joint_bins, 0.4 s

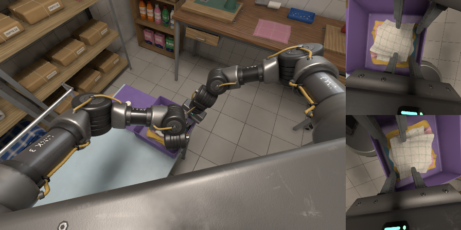R joints 70 33 -109 97 -42 -12 12, 461 -147 100, 3 35 -94, 71 66 27, 42. L joints 60 -11 -107 88 -75 -56 138, 400 -88 104, 44 -11 -89, -70 -66 -26, 30. Torso joints 938. Base. Head -12 60. Camera 115 -15 797, 49 -10 -87, -21 -98 0

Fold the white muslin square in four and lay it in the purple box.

143 119 136 124 99 135 177 91 160 134 112 177 121 154 171 70 128 128 128 128 128 128
